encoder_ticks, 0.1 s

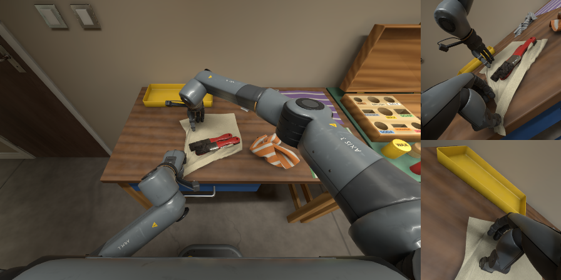R joints 77 15 -73 48 -121 66 -124, 644 75 873, -20 1 -98, 98 -6 -20, 50, tips 16 13 124, 27 80 125, 6 80 125, -16 80 121. L joints -9 33 -47 135 -23 -75 55, 415 110 872, 18 0 -98, -98 -1 -18, 35, tips 17 -21 124, 26 -72 125, 6 -73 125, -15 -73 121. Torso joints 667. Base. Head 0 52. Camera 123 0 1415, 62 0 -79, 0 -100 0
2924,2223,1221,2595,674,2801,637,50,16,13,124,27,80,125,6,80,125,-16,80,121,1942,2421,1516,3581,1785,1194,2679,35,17,-21,124,26,-72,125,6,-73,125,-15,-73,121,667,0,0,2048,2049,2640

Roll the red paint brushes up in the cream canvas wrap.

2924,2217,1222,2579,674,2798,630,55,17,14,124,27,89,125,6,80,125,-16,80,121,1941,2421,1516,3574,1784,1200,2681,42,17,-15,124,26,-72,125,6,-72,125,-14,-73,121,667,0,0,2048,2051,2639
